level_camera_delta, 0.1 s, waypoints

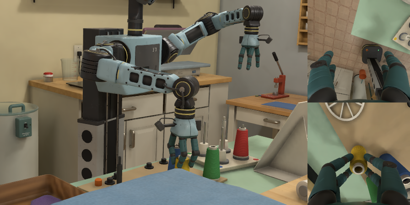R 99 428 1326, 0 100 0, -39 0 92, 22, tips 19 -19 131, 19 19 131, -19 19 131, -19 -20 131. L 417 208 2009, 0 100 0, -49 0 -87, 112, tips 19 66 131, 19 -66 131, -19 -66 131, -19 66 131. Base. Camera 524, 1 19 98, 100 -3 0

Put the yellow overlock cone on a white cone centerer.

R500498500500501500483t500508497i500488496m500489496r500511496 L500500500500500500500 B500501500
